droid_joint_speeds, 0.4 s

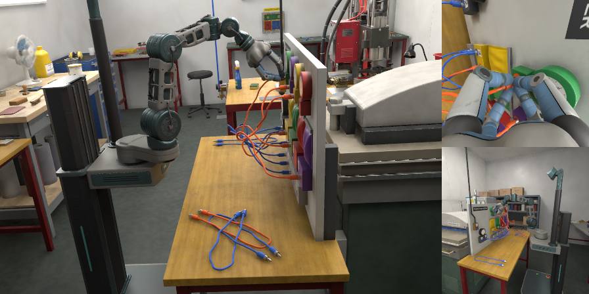R joints 33 -77 4 85 45 48 44, 638 97 1203, 68 1 -73, 52 -70 48, 7, tips 0 -18 153, 8 0 156, 0 8 156, -18 0 154. Torso joints 581. Base. Camera 522 -1462 1522, -8 93 -36, 100 6 -7

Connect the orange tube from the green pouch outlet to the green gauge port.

[-0.01, 0.06, 0.06, -0.05, -0.05, 0.00, 0.00, 1.00, 0.000, 0.000, 0.000, 0.000, 0.000, 0.000, 0.000, 0.000, 0.000, 0.000, 0.000, 0.000, 0.000, 0.000, 0.000, 0.000]
